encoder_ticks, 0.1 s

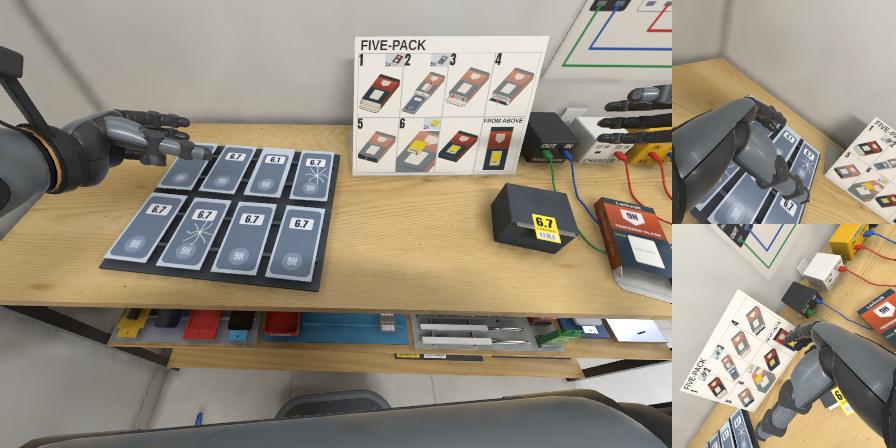R joints -6 54 53 106 -94 89 -97, 459 -438 278, 54 78 -31, 56 -61 -56, 96, tips 17 -20 118, 30 112 119, 6 114 121, -19 113 118. L joints -5 73 29 137 -107 62 -76, 464 178 252, 41 -78 -48, -81 -55 20, 95, tips 17 9 123, 29 -102 124, 6 -103 124, -13 -40 66. Torso joints 586. Base. Head -4 53. Camera 125 -6 483, 60 -4 -80, -7 -100 0
1983,2664,2647,3255,974,3064,942,96,17,-20,118,30,112,119,6,114,121,-19,113,118,1992,2874,2374,3610,834,2757,1181,95,17,9,123,29,-102,124,6,-103,124,-13,-40,66,586,0,0,2048,2000,2648

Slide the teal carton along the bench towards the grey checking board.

2007,2670,2608,3225,978,3084,1084,96,17,-19,118,30,112,120,6,113,121,-19,112,118,2012,2875,2345,3578,854,2789,1294,95,17,9,122,29,-102,125,6,-102,125,-13,-39,66,587,0,0,2048,2001,2648
